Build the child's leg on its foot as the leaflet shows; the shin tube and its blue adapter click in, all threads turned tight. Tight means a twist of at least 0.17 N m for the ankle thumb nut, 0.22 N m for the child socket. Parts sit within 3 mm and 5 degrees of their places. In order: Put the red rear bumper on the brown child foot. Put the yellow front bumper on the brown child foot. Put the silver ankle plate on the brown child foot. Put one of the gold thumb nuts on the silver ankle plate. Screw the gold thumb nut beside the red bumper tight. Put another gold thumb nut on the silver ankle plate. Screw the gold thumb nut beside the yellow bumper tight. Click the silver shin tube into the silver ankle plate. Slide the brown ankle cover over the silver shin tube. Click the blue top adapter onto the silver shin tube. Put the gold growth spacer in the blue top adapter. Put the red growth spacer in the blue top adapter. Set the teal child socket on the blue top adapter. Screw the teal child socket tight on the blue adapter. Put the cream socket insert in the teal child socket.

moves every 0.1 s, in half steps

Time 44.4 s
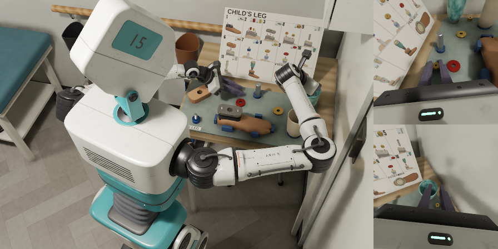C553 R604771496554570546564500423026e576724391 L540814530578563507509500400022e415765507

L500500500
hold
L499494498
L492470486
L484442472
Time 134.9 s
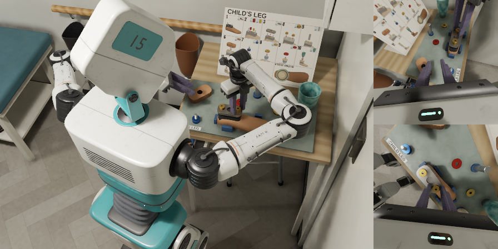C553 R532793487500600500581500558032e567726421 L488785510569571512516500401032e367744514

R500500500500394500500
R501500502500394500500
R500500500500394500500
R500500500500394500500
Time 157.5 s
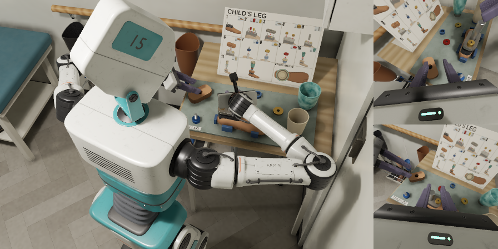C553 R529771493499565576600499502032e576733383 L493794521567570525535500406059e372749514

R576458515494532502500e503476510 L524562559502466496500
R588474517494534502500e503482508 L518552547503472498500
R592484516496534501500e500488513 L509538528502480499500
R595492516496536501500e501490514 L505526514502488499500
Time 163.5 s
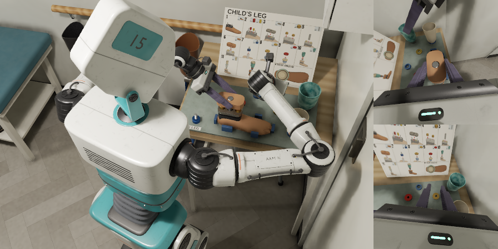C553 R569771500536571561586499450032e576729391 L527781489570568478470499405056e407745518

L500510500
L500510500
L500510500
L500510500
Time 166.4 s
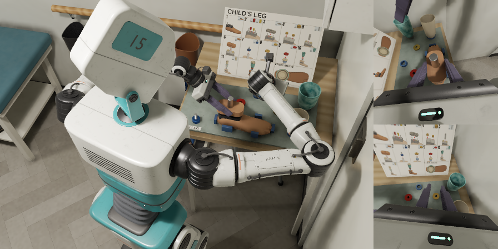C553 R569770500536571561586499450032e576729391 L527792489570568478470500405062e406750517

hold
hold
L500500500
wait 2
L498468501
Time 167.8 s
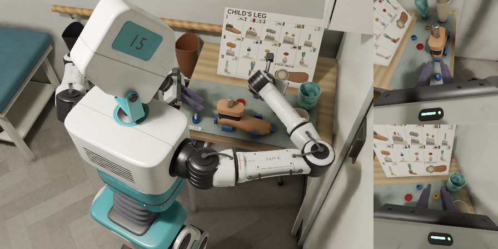C553 R569770500536571561586500450032e576729391 L495793494569572501502500400028e378748516

L465552506501484504500e469518488
L484540502500490503500
L494526502500494503500
L497516502
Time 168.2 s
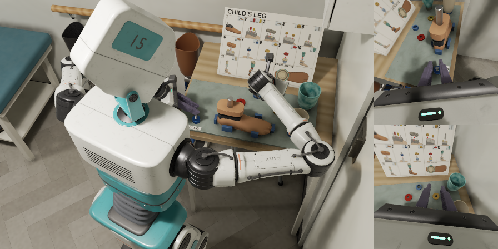C553 R569770500536571561586499450032e576729391 L492800495568573505508500400021e374752514

L500510500
hold
hold
hold
L500526500
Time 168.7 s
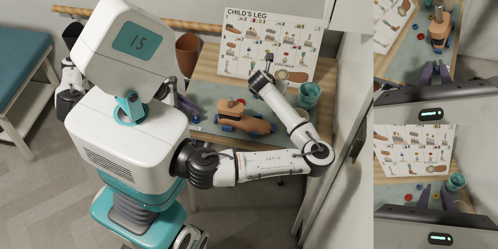C553 R569771500536571561586499450032e576729391 L492801495567574506509500400021e375752514

L500548500
L499544498
L500528500
L500514500
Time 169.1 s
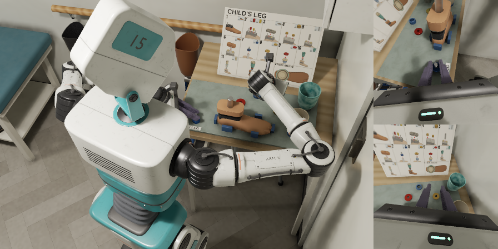C553 R569771500536571561586499450032e576729391 L492810495567574506509500400021e374757512

hold
hold
L500502500500500500486
hold
hold
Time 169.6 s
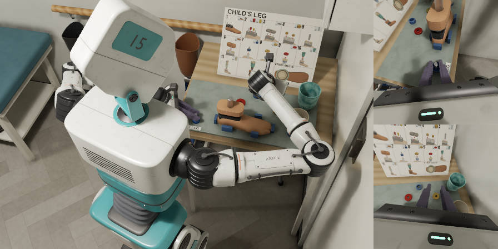C553 R569770500536571561586499450032e576729391 L492810495568573506508500400011e374757512

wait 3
L499502498500500500496
hold
hold
L503468500
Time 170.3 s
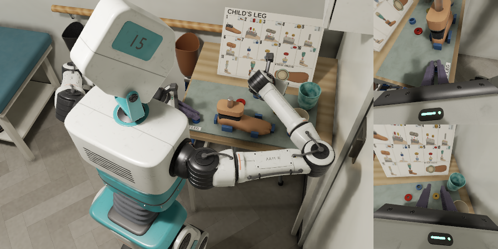C553 R569771500536571561586499450032e576729391 L492810495568573506508500400010e374757512

L509434498e516468518
L523410498e534460525
L536404495e549462526
L547404492e561462524
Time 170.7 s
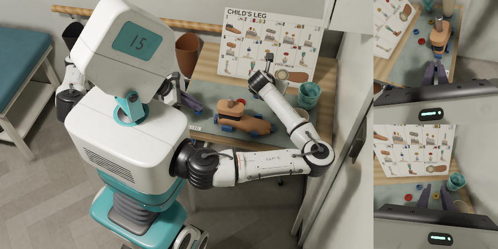C553 R569771500536571561586499450032e576729391 L495795495568573506509500400010e380750516

L554408492e573460520
L563414490e578460517
L570420490e583460510
L577428489
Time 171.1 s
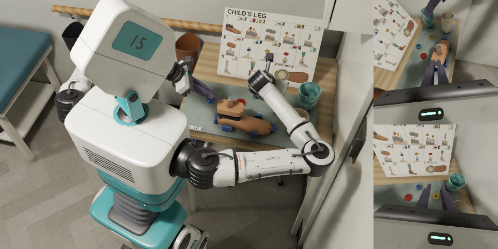C553 R569770500536571561586499450032e576729391 L510774493567574506508500400010e398740520

L579440488
L569468488
L554494492500498497500
L532510496
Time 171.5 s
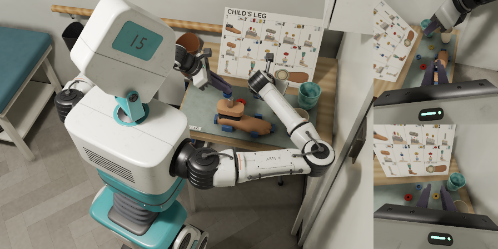C553 R569771500536571561586499450032e576729391 L524766490567574506508500400010e414736518

L512518499
L503516500
L500510500
hold
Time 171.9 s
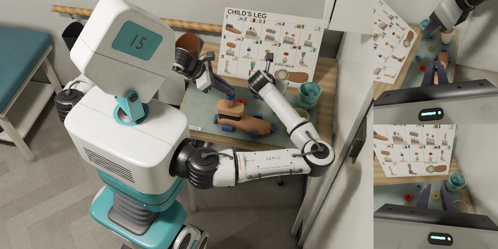C553 R569771500536571561586499450032e576729391 L527769490568573506509500400010e415738518

hold
hold
L498502501
L500506503
L500508500
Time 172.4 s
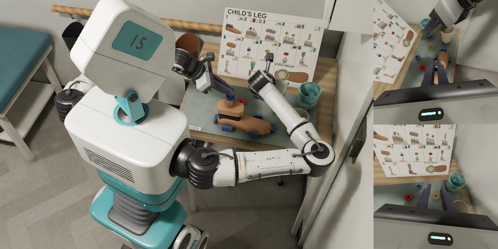C553 R569771500536571561586499450032e576729391 L526770490568573506509500400010e415738518

L500510500
L500510500
L500510500
L500510500
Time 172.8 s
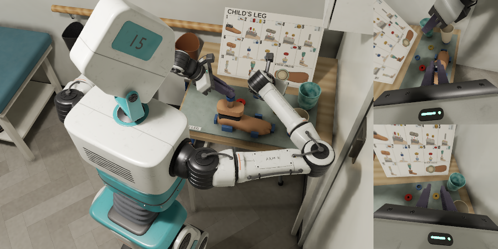C553 R569770500536571561586499450032e576729391 L527771490568573506509500400010e414739517

L500510500
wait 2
L500512500
L500516500
L500518500
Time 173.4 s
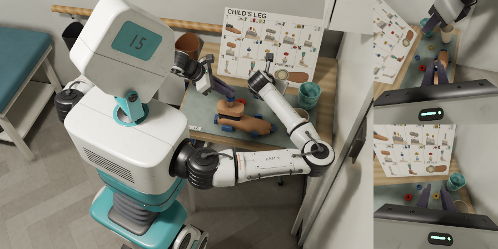C553 R569770499536571561586499450032e576729391 L527772490569572506509500400010e414740517

L500520500
L500522500
L500526500
L500530500
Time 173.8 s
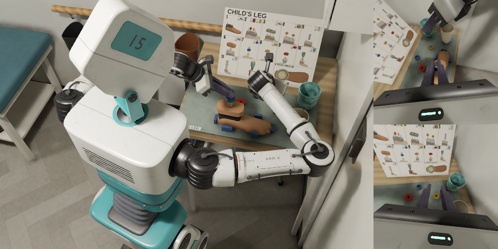C553 R569770499536571561586499450032e576729391 L526772490569572507509500400010e414741517

L500534500
L500536500
L500540500
L500538500
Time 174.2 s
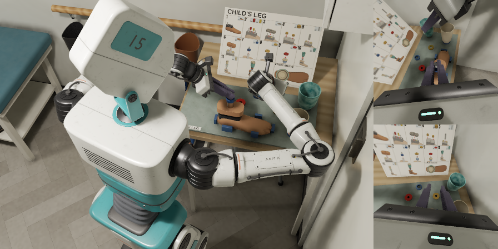C553 R569770499536571561586499450032e576729391 L526773490570571507509501400010e413742517

L500542500
L500546500
L500550500
L500552500
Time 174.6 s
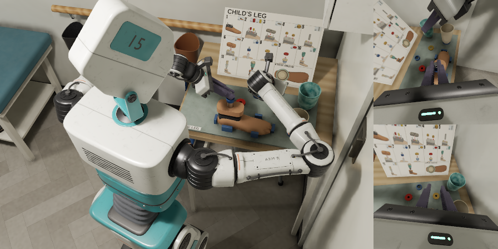C553 R568770499536571561586499450032e576729391 L526774490571570507509501400010e413742517

hold
L504504502500500500500
hold
hold
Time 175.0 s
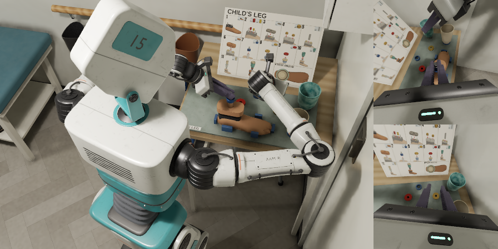C553 R569771499536571561586499450032e576729391 L527773490571570507509501400010e413742517

hold
hold
hold
hold
L504504502498500504500
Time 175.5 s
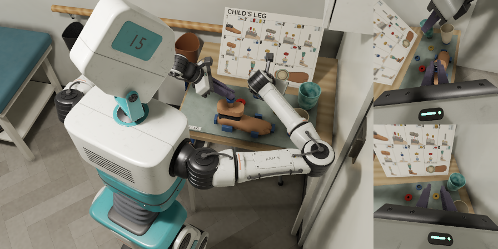C553 R569770500536571561586499450032e576729391 L527774490571570507509501400010e413742517

L505504504498498507512
L504504502499498506500
L503504500500500503500
hold
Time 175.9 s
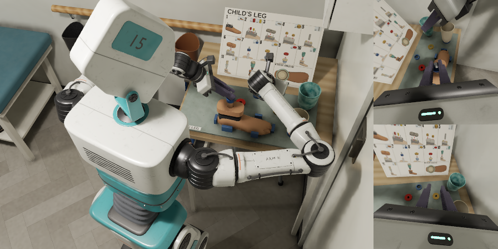C553 R569770500536571561586499450032e576729391 L527774490568573506509500400022e415741517

L501504502
hold
hold
L501470502
R501506502500502500522 L500440507500502500500
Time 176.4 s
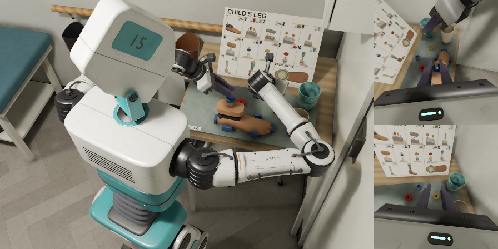C553 R569771500536571561586499450032e576729391 L527769491568573506509500400022e415740517

R508528504498510501500 L497448540499508496500
R516556508498520501500 L495482576500514493500
R521582512497526502500 L494520592498516491500
R524596512497530502500 L495548586500516490500
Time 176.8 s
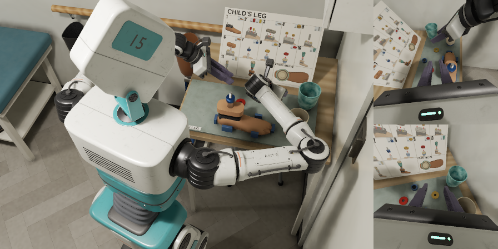C553 R573784502544573553577500437054e575734396 L526768506572569498499499400022e407739519

R524600509498532501500 L495570574500516490500
R520596507498532501500e480540550 L496580561500516490500
R515578506498526501500e481530542 L497578542501514492500
R511558504498520501500e484524532 L498568524502512493500
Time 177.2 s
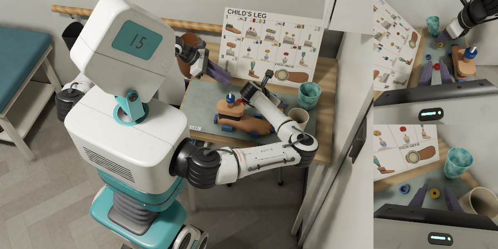C553 R577803503553574541562499421054e571742406 L525784518576564490487499401022e400749517

R507538500498512501500 L499548508502508496500
R503524500500506500500 L500530503500504497500
R502514499500504500500 L500516500
R500510500 L500512500500502500500
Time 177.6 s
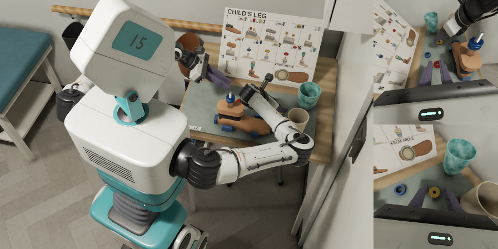C553 R578809503555574538557499418054e569745409 L525791519577563487484500401022e399754516

hold
hold
hold
R500514500
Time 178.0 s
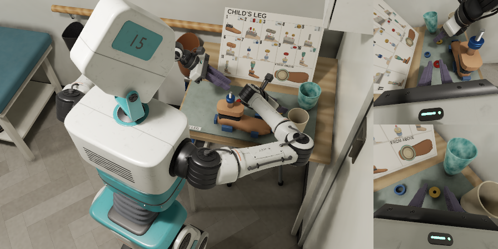C553 R578809503555574538558499418054e569746410 L525791519577563487483500401022e400754516

R500530500
R500530500
R500518500
R500508500
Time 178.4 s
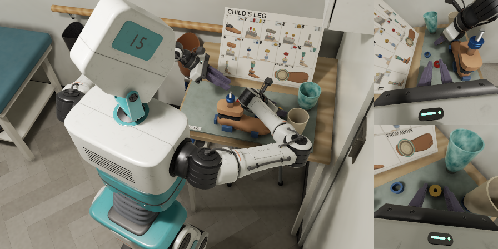C553 R578814503555574538558499418054e568748410 L525791519577563487483500401022e400754516

hold
hold
R500500500500500500480
hold
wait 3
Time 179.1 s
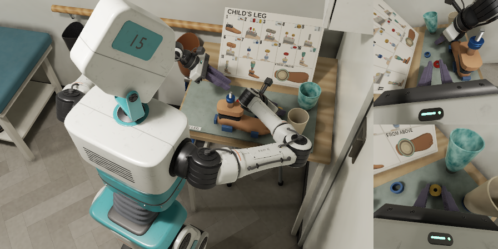C553 R578814503555574538558499418039e568748410 L525791519577563487483500401022e400754516

hold
hold
R500500500500500500495
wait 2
R494466499500490500500
R484430499500482500500
R469410496501476502500
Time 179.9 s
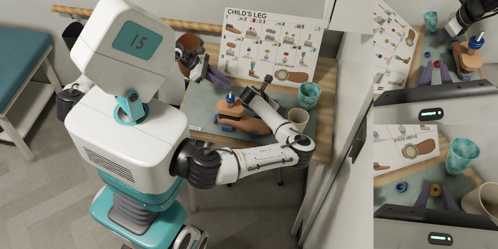C553 R576807503552574542563499422038e570745407 L525791519577563487483500401022e400754516

R454406492501470502500e520452467
R442408489500468500500
R432412486500468500500
R425416484498470501500
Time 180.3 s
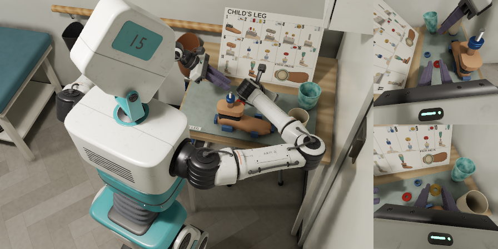C553 R566789501542574552578500437038e574736400 L525791519577563487483500401022e400754516

R422420483498470501500
R418426481500468500500
R414430479500468500500
R409436479498468501500e501466504
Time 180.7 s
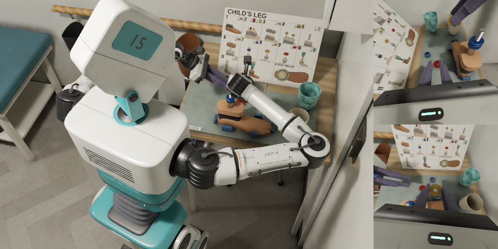C553 R546770496527574561592500460038e575729398 L525791519577563487483500401022e400754516

R406446478498470501500e500466513
R416466481500474500500
R430488483500478500500
R457508490498484501500
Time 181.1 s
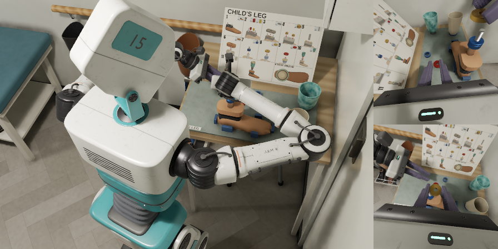C553 R528762492515574565598499479038e575725400 L525791519577563487483500401022e400754516

R482518496501490502500
R494518499
R500510500
R501504502
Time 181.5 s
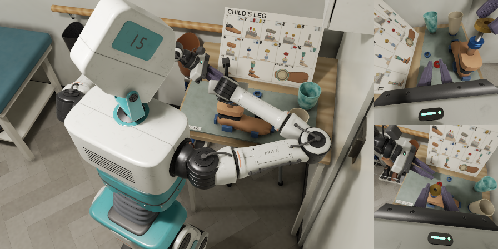C553 R525765491511574566599500483038e575727399 L525791519577563487483500401022e400754516

hold
hold
hold
R500502500
R500506500
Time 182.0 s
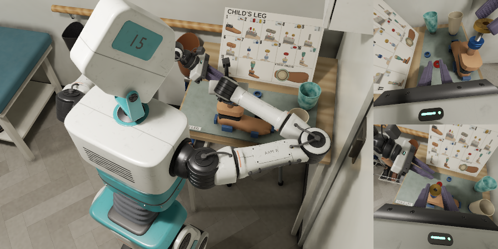C553 R525765491511574566599500483038e575727399 L525791519577563487483500401022e400754516

R500508500
R500508500
R500510500
R500510500
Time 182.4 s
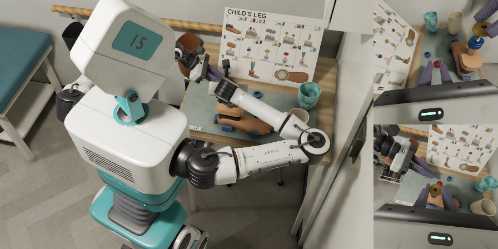C553 R525767491511574566599500483038e575728399 L525791519577563487483500401022e400754516

R500508500
R500508500
R500510500
R500510500
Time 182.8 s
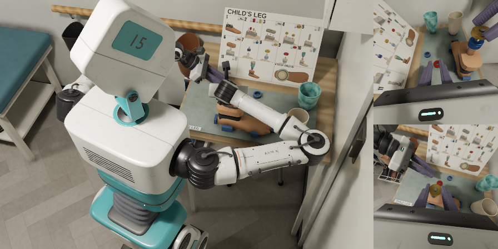C553 R525769491511574566599500483038e575729399 L525791519577563487483500401022e400754516

R500510500
R500510500
R500510500
R500510500
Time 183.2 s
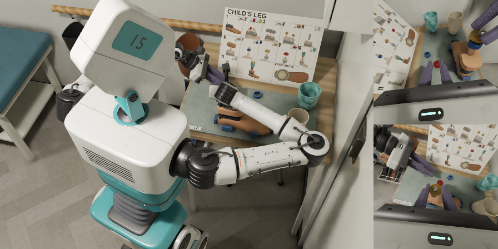C553 R525772491511574566599500483038e575730399 L525791519577563487483500401022e400754516

R500510500
R499510498
R499508498
R500504500
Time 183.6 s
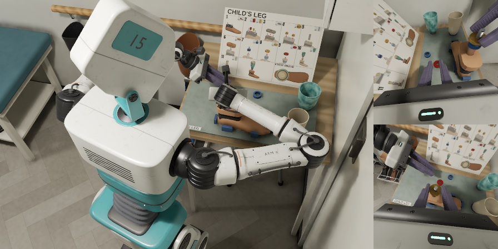C553 R525773491511574566599500483038e575731399 L525791519577563487483500401022e400754516

hold
hold
R500500500500500500500
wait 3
R500500500500500500516
R500502500
R500502500497500500500
hold
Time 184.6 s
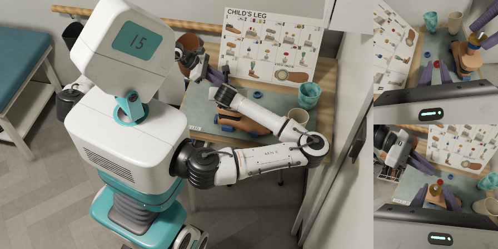C553 R525774491511575566599500483054e575731399 L525791519577563487483500401022e400754516

R501500502500500500500
hold
R500500500
hold
hold
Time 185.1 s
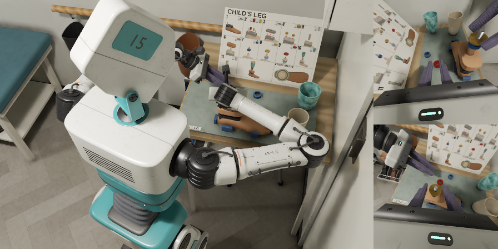C553 R525774491511574566599500483054e575731399 L525791519577563487483500401022e400754516

R507468500500498500500 L521514494500500500532
R520438497503498500500 L543530490
R555448494503496500500 L556548488
R587472489503494500500 L556556491
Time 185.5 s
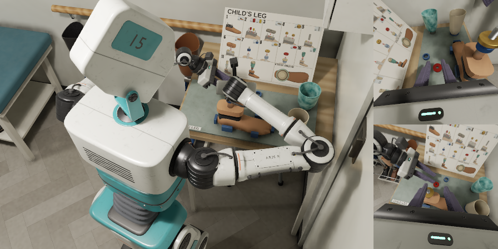C553 R534764490510574567599500486054e576727393 L535799517576563486483500401046e408757514

R602496489504494499500 L541552492
R602514489504494499500 L526540495
R584524489504494499500 L513528498
R566524491 L506520498
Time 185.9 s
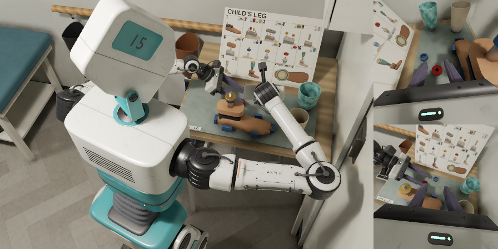C553 R554767488507571570599500490054e576728373 L540807516577563487483500401054e415760510

R544520495502498499500 L503512500
R526516498 L501508502
R512512499
R504508499
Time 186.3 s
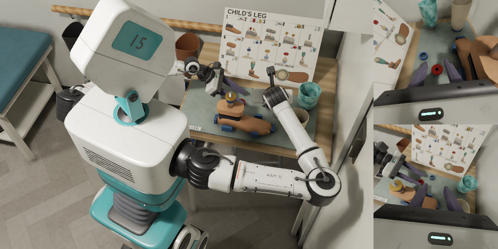C553 R559770488506571570600500491054e575729368 L540808516577563487483500401054e415761509

hold
hold
R500500500500498500500
hold
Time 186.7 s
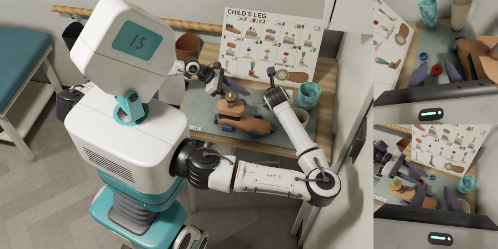C553 R559770488506571570600500491054e575729368 L540808516577563487483500401054e415761509

hold
L499516498
L499532498
L499530498
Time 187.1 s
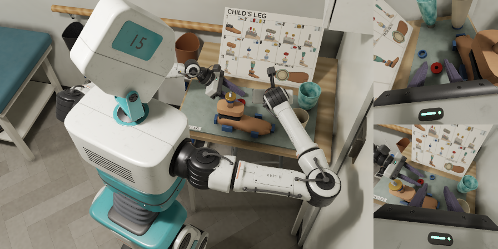C553 R559770487506571570600500491054e575729368 L540813516577563487483500401054e415763509

L500518500
L500510500
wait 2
L500500500500500500480
hold
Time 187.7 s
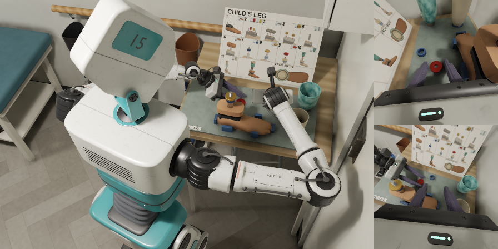C553 R559770487506571570600500491054e575729368 L540814516577563487483500401054e416764508

hold
hold
hold
hold
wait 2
